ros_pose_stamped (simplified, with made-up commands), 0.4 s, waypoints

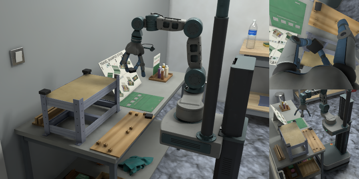R 434 -100 307, 13 3 -99, 41 91 8, 36, tips 0 -23 156, 99 0 155, 0 32 158, -97 0 156. Base. Camera -207 1274 791, 38 -84 -38, -91 -42 1
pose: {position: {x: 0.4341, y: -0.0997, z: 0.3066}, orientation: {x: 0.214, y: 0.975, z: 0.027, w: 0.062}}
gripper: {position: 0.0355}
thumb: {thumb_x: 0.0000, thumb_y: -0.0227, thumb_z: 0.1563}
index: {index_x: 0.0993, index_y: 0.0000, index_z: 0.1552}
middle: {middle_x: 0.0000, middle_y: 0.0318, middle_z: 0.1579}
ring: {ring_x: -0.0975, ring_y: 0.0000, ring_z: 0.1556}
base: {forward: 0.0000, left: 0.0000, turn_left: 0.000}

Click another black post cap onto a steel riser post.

pose: {position: {x: 0.5365, y: -0.1086, z: 0.2833}, orientation: {x: 0.019, y: 1.000, z: 0.001, w: 0.009}}
gripper: {position: 0.0209}
thumb: {thumb_x: 0.0000, thumb_y: -0.0016, thumb_z: 0.1447}
index: {index_x: 0.0982, index_y: 0.0000, index_z: 0.1554}
middle: {middle_x: 0.0000, middle_y: -0.0061, middle_z: 0.1359}
ring: {ring_x: -0.0968, ring_y: 0.0000, ring_z: 0.1559}
